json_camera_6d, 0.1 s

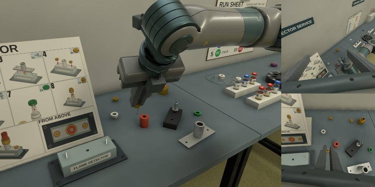R -9 19 549, -21 48 85, 94 -14 31, 11. L -91 -316 196, 11 11 99, 99 3 -12, 128. Camera 402, 3 -89 -46
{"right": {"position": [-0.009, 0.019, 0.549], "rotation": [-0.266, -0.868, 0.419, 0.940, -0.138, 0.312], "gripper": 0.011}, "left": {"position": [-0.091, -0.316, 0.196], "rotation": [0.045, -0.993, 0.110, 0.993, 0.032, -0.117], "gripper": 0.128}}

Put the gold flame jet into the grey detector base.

{"right": {"position": [-0.070, 0.039, 0.508], "rotation": [-0.342, -0.854, 0.391, 0.899, -0.176, 0.401], "gripper": 0.000}, "left": {"position": [-0.091, -0.317, 0.196], "rotation": [0.046, -0.993, 0.109, 0.993, 0.033, -0.118], "gripper": 0.128}}
